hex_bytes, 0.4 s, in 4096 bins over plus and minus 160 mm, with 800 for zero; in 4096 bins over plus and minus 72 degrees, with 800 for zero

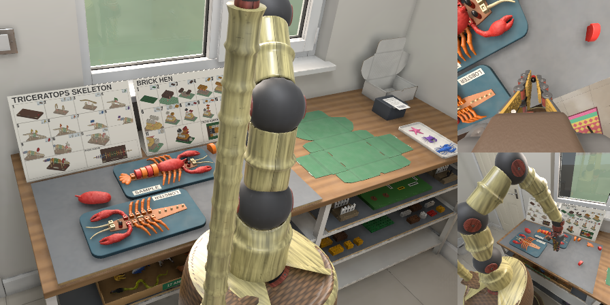R 82 887 1191, 1 100 1, 99 -1 10, 10. Base. Camera 1000, 5 56 83, 100 -9 0

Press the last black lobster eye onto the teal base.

5D12C18037FF8047F2FFE800800800
